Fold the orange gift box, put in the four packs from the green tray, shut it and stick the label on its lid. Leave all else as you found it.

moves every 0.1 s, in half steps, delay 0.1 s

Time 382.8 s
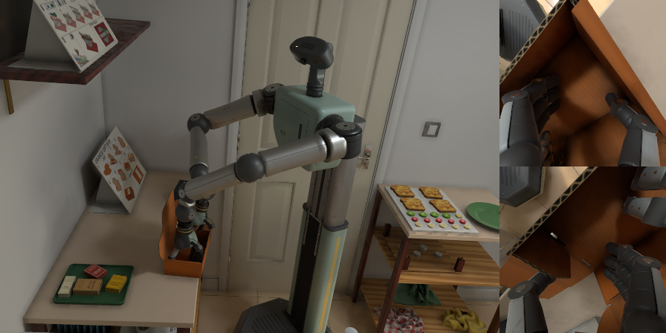C526 R459771626476597500440485421068t500457645i523542647m500542647r477541647e458670689 L457775587500600500424500435072t500545645i523456646m500456647r477456647e512656567

R505500539497498500500r500502500e493492543 Li500503501
R508500587495498496500r500502500e488486597
R508502612488498491500e496482644 Lm500501501
R506500611483496488500e511480660
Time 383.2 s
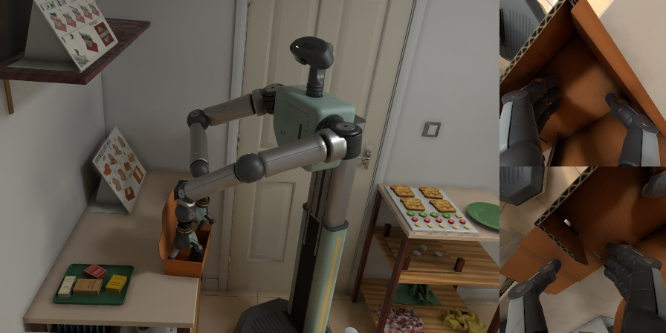C526 R460771637477597497441484421068t500457645i523542646m500542647r477542647e457668698 L457775587500600500424500435072t500545645i523456646m500456647r477456647e512656567

R503498570486498491500e515484609
Rr500499500 Li500504501
R500500497
hold
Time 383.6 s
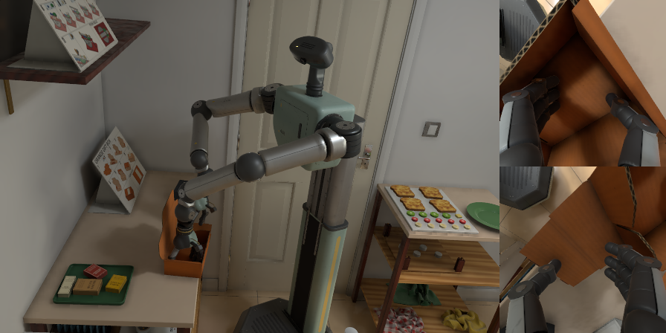C526 R461771649482598489441480422068t500457645i523542646m500542647r477542647e459665721 L457775587500600500424500435072t500546645i523456647m500456647r477456647e512657567

hold
hold
Lt500502501
R501500502500496500500
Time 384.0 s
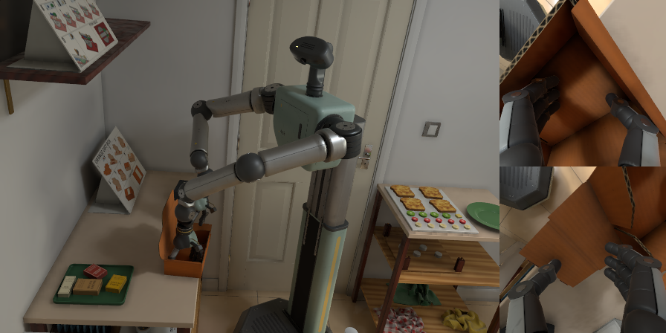C526 R461771649483598489441481422068t500457645i523542646m500542647r477542647e459665721 L457775587500600500424500435072t500546645i523456647m500456647r477456647e512657567

R517494512489482496500
R535486526477466493500 Lm500500501
R546482538471458492500 Lr500502500
R550482540468454491500
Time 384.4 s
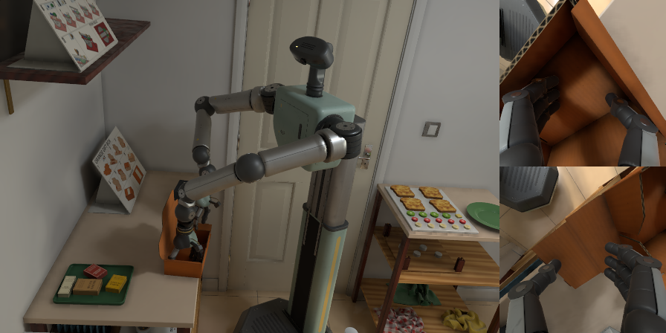C526 R467769654491596473456472414068t500457645i523542646m500542647r477542647e464662738 L457775587500600500424500435072t500546645i523456647m500456647r477456647e512656567

R551486537465454494500
R555494536462458496500
R563510537457466503500
R567528539453474511500
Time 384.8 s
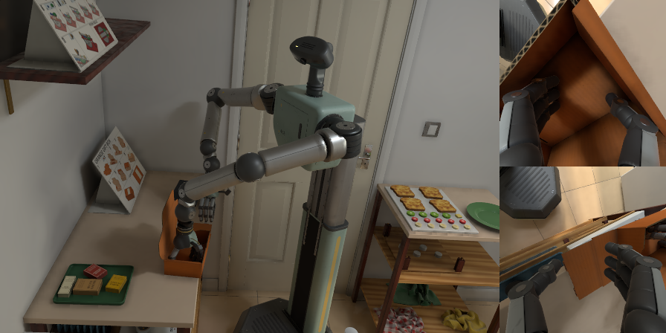C526 R478767661504587451479452415068t500457645i523542646m500542647r477542647e473658754 L457775587500600500424500435072t500546645i523456647m500456647r477456647e512656567

R570548539452484516500
R571562537451494522500e532550509 Lt500502500
R563580520460514520500
R550594502475534514500
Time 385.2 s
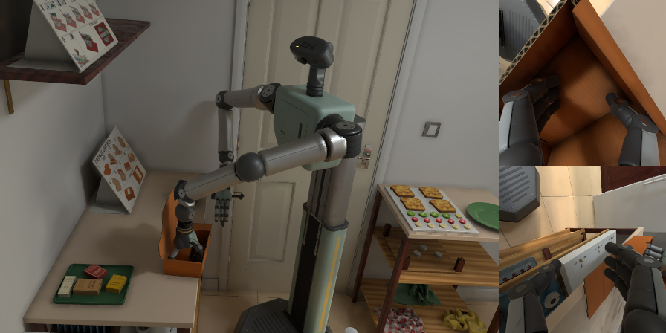C526 R493779668496563423494423437068t500457645i523542646m500542647r477542647e485669760 L457775587500600500424500435072t500546645i523456647m500456647r477456647e512657568

R533598485488548507500 Li500503501
R507588477495552504500
R459556483500536500500
R418522492502518499500e488508481
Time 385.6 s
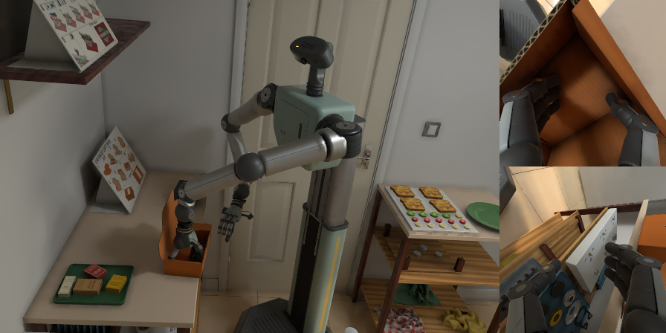C526 R494796666470558424479419446068t500457645i523542646m500542647r477542647e493691751 L457775587500600500424500435072t500546645i523456647m500456647r477456647e512657568

R425506497e476490491 Lm500499501
R469502499
hold
hold
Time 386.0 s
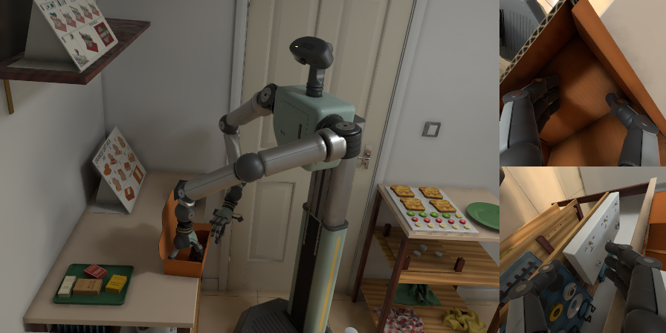C526 R484797666468559426477419446068t500457645i523542646m500542647r477542647e490689750 L457775587500600500424500435072t500546645i523456647m500456647r477456646e512657568

hold
hold
R496476498496500501500
R493452500491500504500
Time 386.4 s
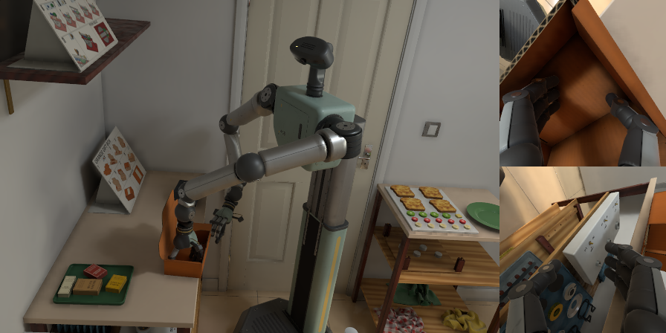C526 R484795666468558425477418447068t500457645i523542646m500542647r477542647e490688751 L457775587500600500424500435072t500546645i523456647m500456647r477456646e512657568

R490442497491498504500
R493442490494496502500
R492442483496494501500r500501500
R491446479495492504500
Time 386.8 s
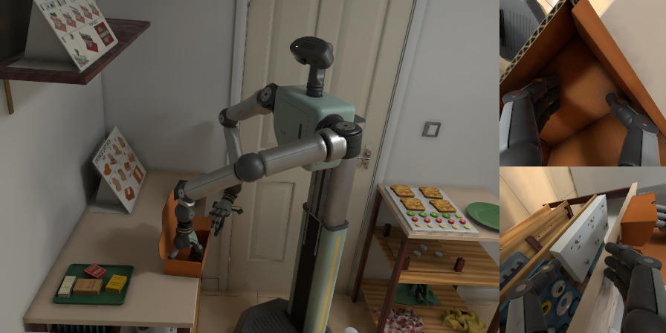C526 R483782664469553421480415450067t500457645i523542646m500542647r477541647e489681756 L457775587500600500424500435072t500546645i523456647m500456647r477456646e512657568

R489446473494486502500
R486450468496478501500
R481454462496470501500e471456502
R478458459498466501500
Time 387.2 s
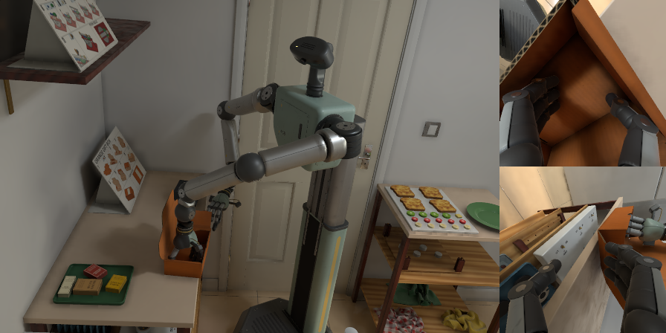C526 R480772658480550416489413451067t500457645i523542646m500541647r477542647e485673758 L457775587500600500424500435072t500546645i523456647m500456647r477456646e512657568

R474464457500468500500m500502500 Lm500499500
R472470453502474499500
R465476454502482499500
R462482453502490499500m500502500
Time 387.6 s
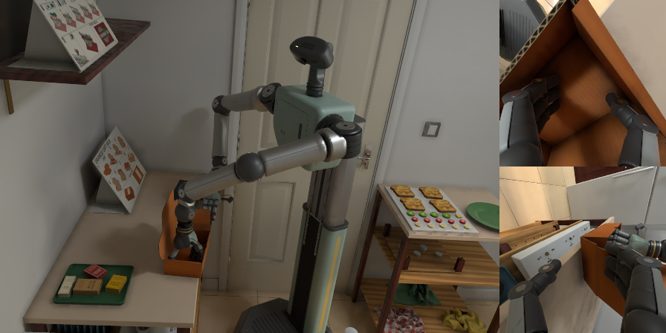C526 R475765648496550413499413450068t500457645i523542646m500542647r477542647e479668756 L457775587500600500424500435072t500546645i523456646m500456646r477456646e512657568

R459488453m500501500 Li500503501r500502501
R461492452500502500500m500499500 Lm500499501
R467496450500506500500m500499500
R475500451e479512466
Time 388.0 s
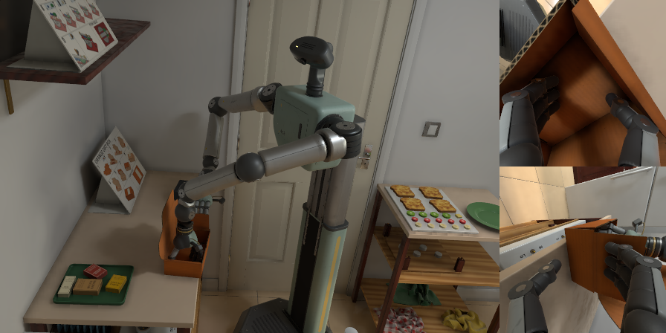C526 R467763640497550413499413450068t500457645i523542646m500542647r477541647e476669752 L457775587500600500424500435072t500546645i523456646m500456646r477456646e512657568

R485502467500504500500
R493502485500502500500r500502500
hold
Rr500503500
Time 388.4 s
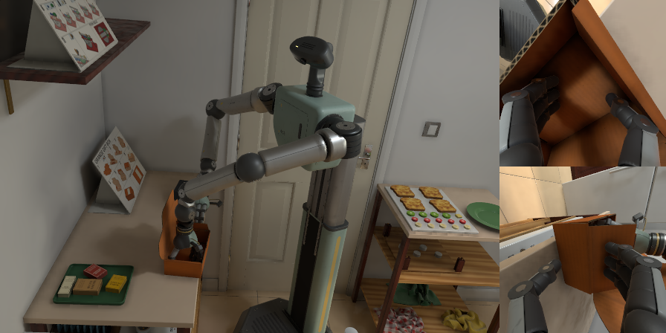C526 R465763635495549413498413451068t500457645i523542646m500542647r477541646e473671747 L457775587500600500424500435072t500546645i523456646m500456646r477456646e512657568

R499502496t500502500i500498500m500498500r500499500
R498500491501504502500t500501500i500499500m500499500r500499500 Li500504501
R499498486501508504500t500508500i500496500m500496500r500495500
R499498483499510506500t500518497i500491499m500491499r500490499
R501500482499510506500t500522496i500489499m500489499r500488499
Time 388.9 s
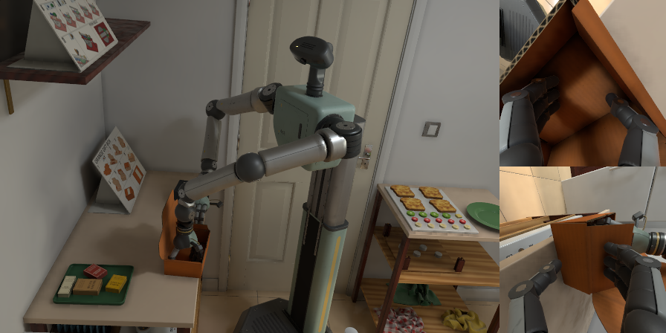C526 R465763633491549413498413451062t500460645i523539646m500540646r477539646e474672746 L457775587500600500424500435072t500546645i523456646m500456646r477456646e512657568

R501500482504510505500t500528492i500484498m500483498r500483498
R501502482512510503500t500524493i500483498m500484498r500484498
R499504483527506502500t500513497i500486499
R500502480538502501500t500489505i500504502m500504502r500504502
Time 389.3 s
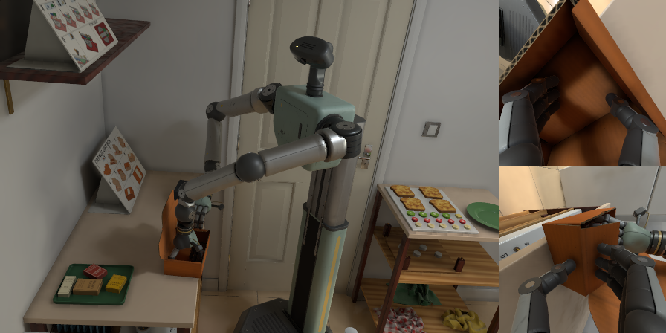C526 R465763631484554417497416446024t500483640i523527645m500524645r477522644e473672745 L457775587500600500424500435072t500546645i523456646m500456646r477456646e512657568

R500500477544500499500t500485505i500502502m500505502 Lm500498501
R500504477546500498500t500484506i500502502m500505502r500506502
R499510483548500496500t500488504m500500501 Lr500501501
R499510488548500496500t500496501i500500501m500498500r500499500e454482417
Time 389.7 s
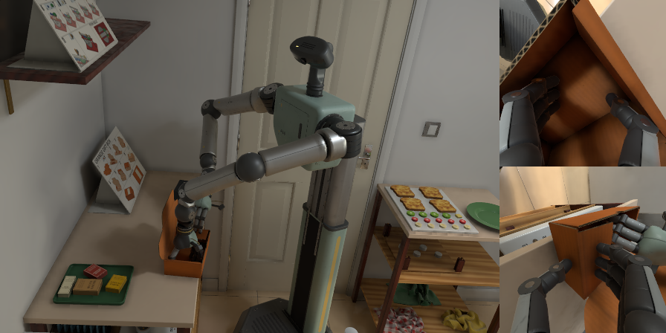C526 R465764628485577438496437423039t500470645i523529647m500527647r477526646e465668735 L457775587500600500424500435072t500546645i523456647m500456647r477456647e512657567

R498510491548500496500t500506498i500499499e455482401 Lt500502501
R500512493548500496500t500509497i500497499m500497499r500498500e461486389
R501514492549500498500t500509498r500498500e468492376
R500516493546500498500i500497500e480496377
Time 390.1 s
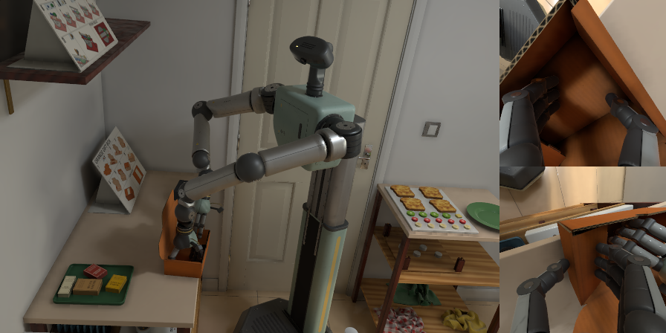C526 R464766626487593467495466406036t500472645i523528646m500525646r477525646e457665713 L457775587500600500424500435072t500545645i523456647m500456647r477456647e512656568

R499512496529500498500i500497500m500498500r500498500e491498419
Ri500497500m500497500
Rt500505499 Lr500502501
R501506502503500500500t500506499i500497500r500498500
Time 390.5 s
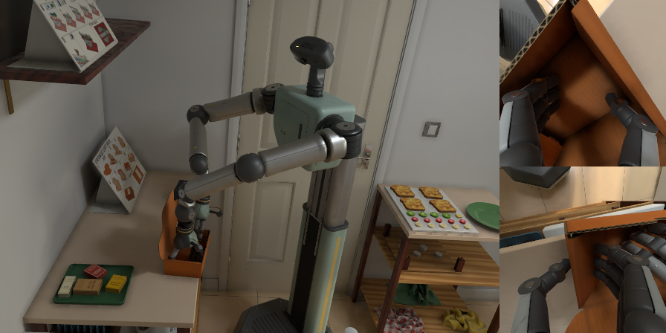C526 R464767626487598482495482402033t500474644i523526646m500524646r477523646e456665703 L457775587500600500424500435072t500545645i523456647m500456647r477456647e512656568

Rm500497500
Ri500496499m500496499
Rt500506499i500495499m500496499r500498499 Lt500502500
Rt500507498m500496499r500497499
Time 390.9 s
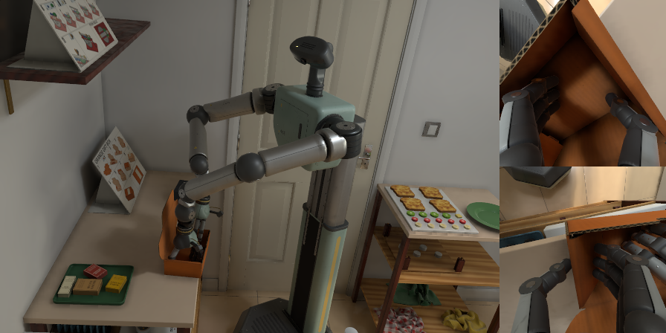C526 R464767626487598483495483402031t500475644i523525646m500523646r477522646e456665702 L457775587500600500424500435072t500545645i523456647m500456647r477456647e512656567

R502510499504500499500t500508498i500495499m500495499
R500518497519500498500t500509498i500495499
R502524499525502496500t500509498i500495499m500495499r500497500
R502524499516502498500t500509498i500495499m500495499r500497499
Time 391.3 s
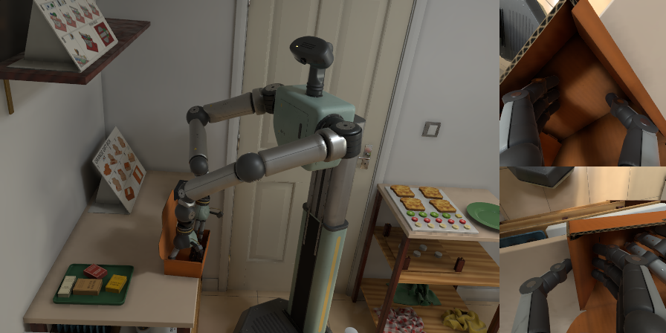C526 R464768627487599489495488401026t500477644i523523646m500521646r477520646e456665698 L457775587500600500424500435072t500546645i523456647m500456647r477456647e512657567

R502522503t500510497r500496499 Li500504500
R502518506t500510497i500496499m500495499r500496499 Lt500503500
R500516507t500511497i500496499m500495499r500496499 Lr500502500
R502516509499500498500r500495499
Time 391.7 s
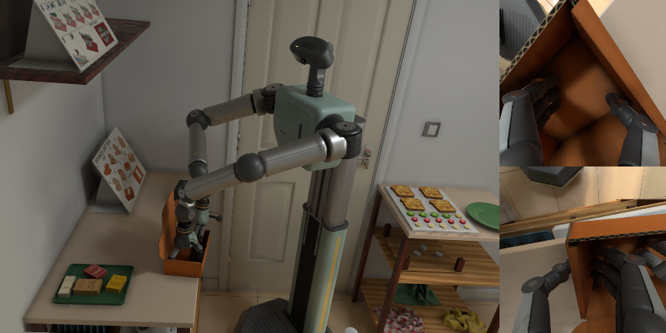C526 R464771627488599496494495400020t500481643i523519645m500518645r477518645e457667693 L457775587500600500424500435072t500546645i523456646m500456647r477456647e512657567

R501516512t500511497i500495499m500494499
R502516509500498500500i500494499m500493498r500494499
R502516509t500511497i500493499m500492498r500493498 Li500504501
R502516509502500499500
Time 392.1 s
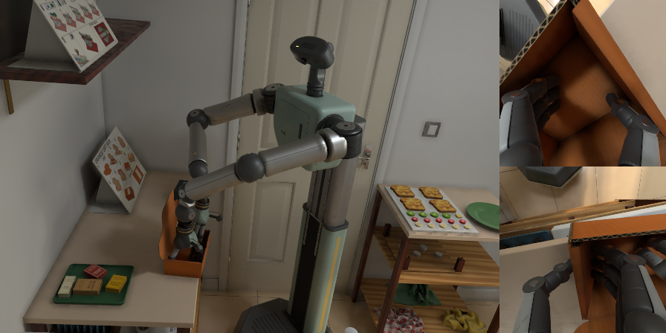C526 R464771628487599494495493400019t500482643i523520645m500519645r477518645e457667695 L457775587500600500424500435072t500546645i523456646m500456646r477456646e512657568

Rt500512496i500492498m500491498r500492498
Lt500502501r500501501
Rt500513495i500491497m500490497r500490497
hold
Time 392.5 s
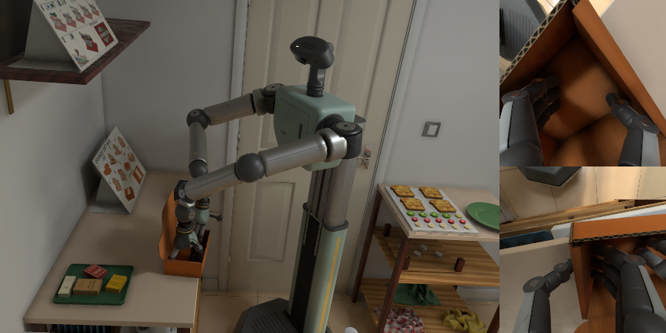C526 R464771628487599493495493400019t500482643i523520645m500519645r477518645e457667695 L457775587500600500424500435072t500546645i523456646m500456646r477456646e512657568

hold
Lt500502500
R502512506
R500506507
R500502507
R502500506 Li500504501m500498501
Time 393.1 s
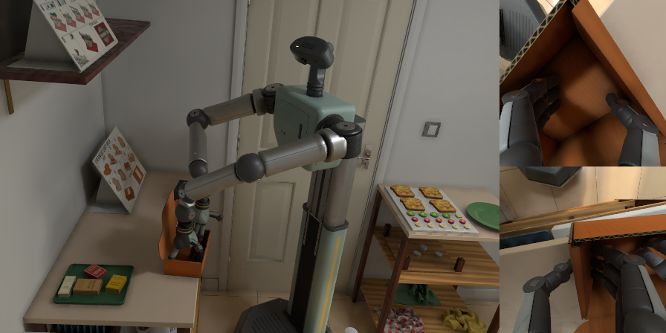C526 R464771628487599494495493400018t500483643i523519645m500518645r477517645e457666695 L457775587500600500424500435072t500546645i523456646m500456646r477456647e512656568

R502500506
Rt500514495i500490498m500489497r500489496
hold
hold
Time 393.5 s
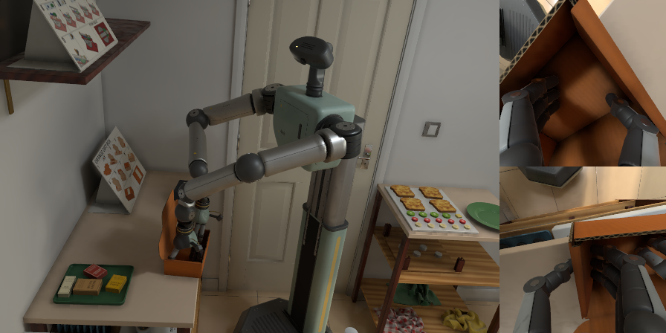C526 R464771628487599494495493400018t500483643i523519646m500518645r477517645e457666695 L457775587500600500424500435072t500545645i523456646m500456647r477456647e512656567

hold
Li500505501
Lt500502501
hold
Rt500511496i500493498m500492498r500492497
R498500501t500504499i500498499m500497499r500497499
R499502498t500499500i500501500m500501500r500501500
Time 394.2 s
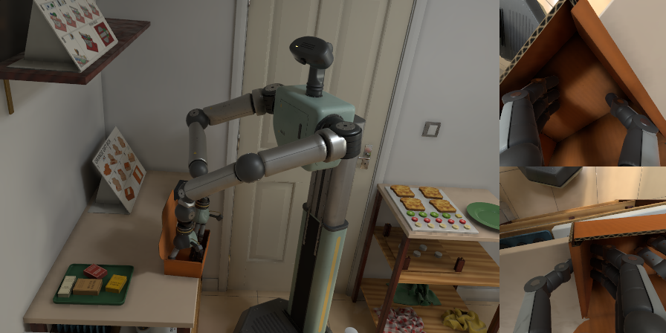C526 R464771628488599494495493400018t500483644i523519646m500518646r477517645e457666695 L457775587500600500424500435072t500545645i523456647m500456647r477456647e512656567

R498508497501500494500
R496512495502500489500i500501500m500501500r500501500
R498518494503500488500t500500499i500501500m500501500r500501500 Lr500502500
R498518494503500488500i500501500m500501500r500501500
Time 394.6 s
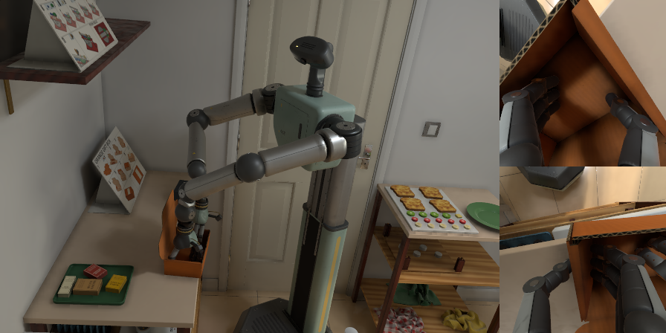C526 R464772628493600495494495400022t500480644i523520646m500520646r477519645e457667694 L457775587500600500424500435072t500546645i523456647m500456647r477456647e512656568

R499512496i500501500
Lt500502500
R500502497502500499500
hold
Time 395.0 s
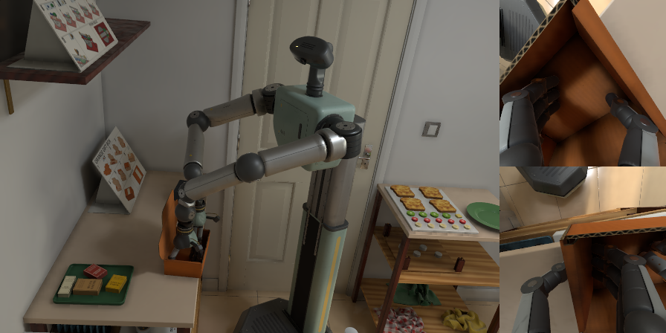C526 R464774627497600496494496400025t500478644i523522646m500521646r477520646e457668693 L457775587500600500424500435072t500546645i523456647m500456647r477456646e512656568

Rt500503500
Li500505501r500502501
R500502500t500498501i500498500m500501500r500502501
R498500501t500502500i500499500m500499500r500501501
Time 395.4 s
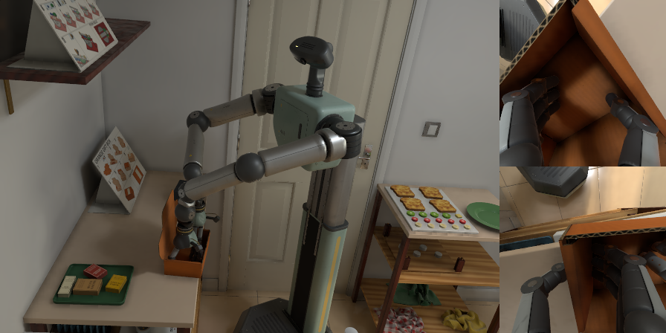C526 R464774627497600497494497400025t500478644i523522646m500521646r477520646e457668693 L457775587500600500424500435072t500546645i523456647m500456647r477456646e512656568

R500500503t500513495i500493498m500493498r500494498
R501500504t500525489i500487496m500487496r500487496
R499498506t500528486i500484495m500484495r500484495
R499496506
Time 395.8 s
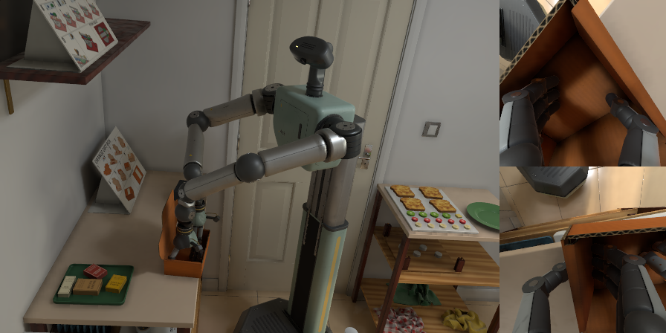C526 R464774627497600497494496400022t500481644i523521646m500520646r477520646e457668694 L457775587500600500424500435072t500546645i523456647m500456647r477456647e512656568

R499494506t500525487i500484495m500484495r500485495
R500492503t500523488m500486495r500487496
R500490500t500520489i500489496m500489496r500489496
Rt500520490m500489496
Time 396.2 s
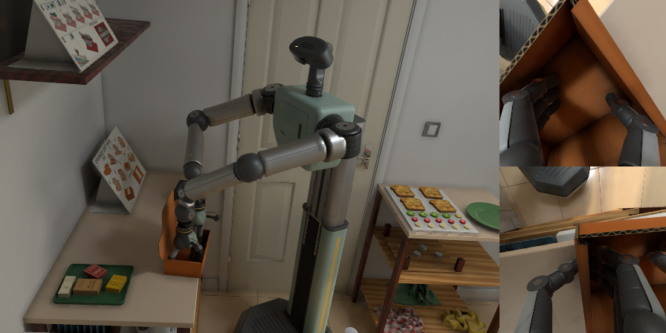C526 R464774630497600497494497400004t500490641i523512644m500512644r477512644e457668695 L457775587500600500424500435072t500546645i523456647m500456647r477456647e512656567

Ri500489496m500488496r500489496
Ri500488496r500488496
Rt500521489m500487495
hold
Rt500522488i500487495m500486495r500487495
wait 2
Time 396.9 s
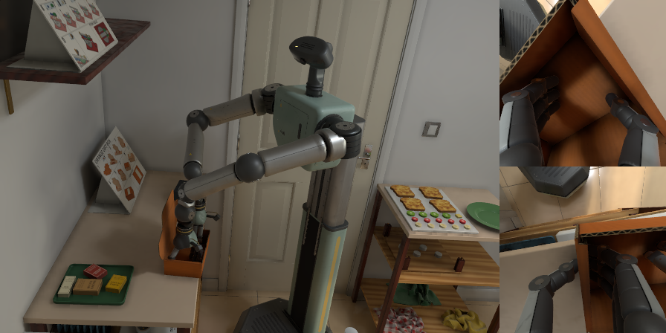C526 R464774629497600497494496400003t500490643i523511646m500511646r477511645e457667696 L457775587500600500424500435072t500546645i523456647m500456647r477456647e512656567

R499498498
R499502498t500521489i500488495m500487494r500488495 Li500506501
R499506498t500520489i500489495r500489495
R499508498t500519491m500488495r500489496
R499508498t500518491i500490496m500489495r500490496 Lt500501501
hold
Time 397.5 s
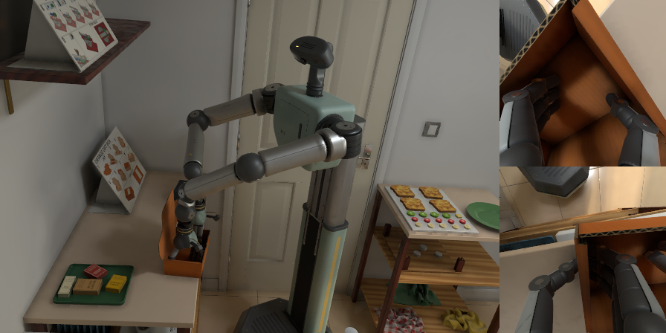C526 R464774629497600496494496400003t500489643i523511645m500510646r477511645e457668695 L457775587500600500424500435072t500546645i523456647m500456647r477456647e512657568

Lr500502500
Rt500517491r500491496
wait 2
R499504498 L503502498t500503500i500502500m500495500r500499500
R498502497 L505474496t500499500i500504500m500500501r500502500
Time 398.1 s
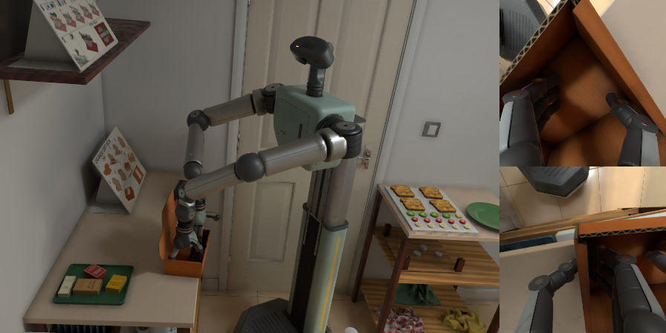C526 R464774629497600496494496400004t500489643i523511645m500510645r477511645e457668695 L457774587500600500424500435073t500547645i523458647m500456647r477457647e512656567

L502444496t500495500i500504500m500506500r500505500
L504422499t500491500i500505500m500511500r500509500
L507416500t500489500i500505500m500511500r500505500
R505500506 L509420496501502502500t500496500i500505500m500504500r500505500
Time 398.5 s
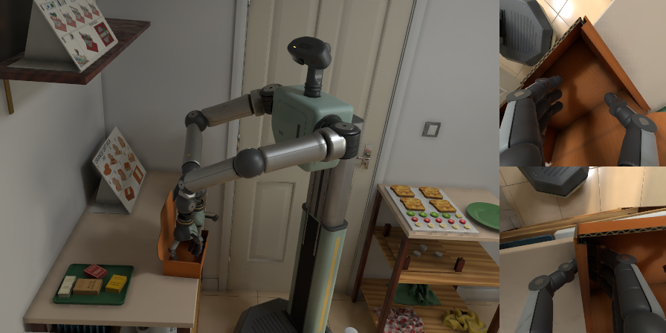C526 R463774629497600496494496400004t500489643i523511645m500511645r477511645e457667695 L457761587499600499425498434060t500540645i523463647m500463647r477463647e513645560

R495492516500504500500 L515430486507508502500t500495500i500504500m500504500r500504500
R481486527500508500500e494486522 L522436473512514503500t500496499m500503499r500503500
R466488538500510500500t500516492i500491496e493480533 L527440462516520505500t500486497i500507499m500508498r500507499
R459494549500512500500 L524444459519524505500t500498500i500503500m500503500r500502500
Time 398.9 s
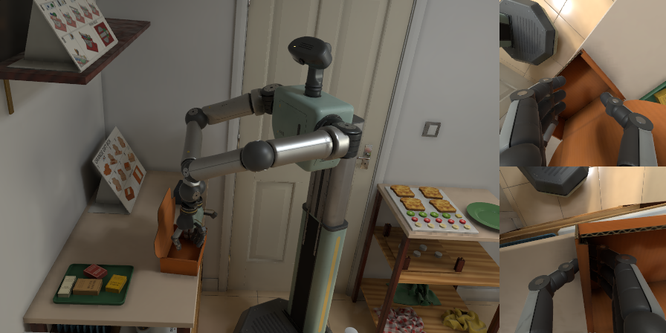C526 R459772634497600497489496401004t500489643i523511645m500511645r477511645e456665701 L461746582496600507419501442049t500534645i523467647m500468646r477467646e520635547

R457500556500516500500 L507452460524526505500t500497500i500505500m500504500r500505500
R456502554500516500500 L488460461526530505500t500497501i500506500m500506501r500506500
R463510543500512500500 L475466464525530506500i500505500m500505500r500510500
R473516533500510500500 L468468464526530508500t500495500i500505500m500505500r500505500
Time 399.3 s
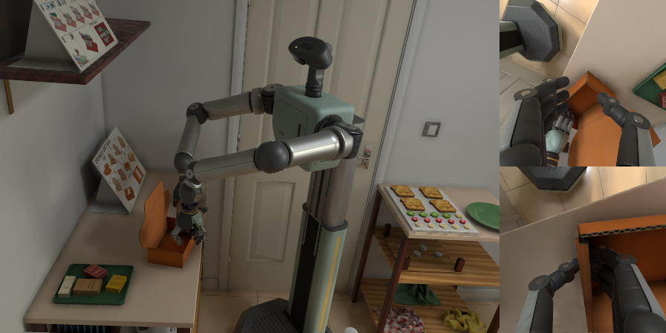C526 R450772644497600497480496402004t500489643i523510645m500511645r477511645e456663709 L460738575495597523409505459040t500530645i523472647m500473647r477472646e527631538

R486512518 L466470465526530508500t500495500i500505500m500505500r500505500
L469472466525528506500t500495500i500505500
R501502502501500502500 L481482479515518503500t500498500i500501500m500501500r500501500
Lt500492498i500504499m500504499r500504499
